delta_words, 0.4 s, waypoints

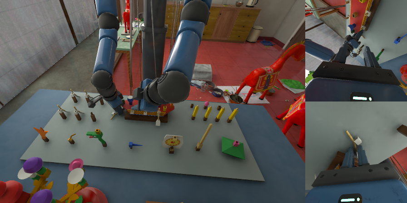R -154 531 477, 13 98 17, -67 -4 74, 16. L -46 352 370, -46 71 53, -6 57 -82, 50. Base. Camera 560, 3 69 72, 100 -4 0

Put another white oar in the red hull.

R right 0 cw 1 close 16 L right 0 B500500500
